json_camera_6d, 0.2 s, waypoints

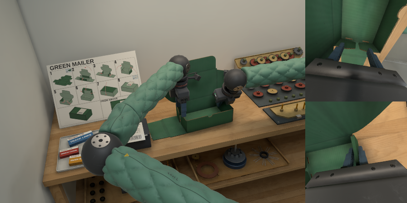R 319 10 1277, -4 46 88, 97 -21 16, 16. L 124 33 1202, 10 83 54, 20 52 -83, 69. Base. Camera 777, -10 -83 -55
{"right": {"position": [0.319, 0.010, 1.277], "rotation": [-0.258, -0.861, 0.439, 0.965, -0.209, 0.158], "gripper": 0.016}, "left": {"position": [0.124, 0.033, 1.202], "rotation": [0.974, -0.190, 0.119, 0.203, 0.518, -0.831], "gripper": 0.069}, "base": [0.000, 0.000, 0.000]}

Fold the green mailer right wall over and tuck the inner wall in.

{"right": {"position": [0.320, 0.010, 1.278], "rotation": [-0.259, -0.860, 0.440, 0.965, -0.210, 0.158], "gripper": 0.009}, "left": {"position": [0.126, 0.047, 1.211], "rotation": [0.975, -0.192, 0.117, 0.200, 0.507, -0.839], "gripper": 0.071}, "base": [0.000, 0.000, 0.000]}
